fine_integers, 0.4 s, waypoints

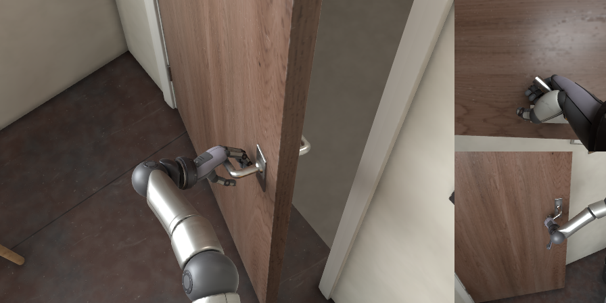R 625 -68 926, -7 -69 -72, 84 -43 33, 27, tips 13 20 104, 18 60 105, 3 59 105, -10 60 102. Camera 23 -170 2358, 41 8 -91, 14 -99 -2
62531,-6843,92603,21636,11490,-5432,2691,1284,1987,10413,1769,5992,10539,342,5884,10512,-1042,6003,10237

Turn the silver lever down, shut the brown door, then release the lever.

62873,-8857,91431,21576,11529,-5072,2699,1298,1962,10416,1761,5896,10538,342,5962,10529,-1045,5996,10241
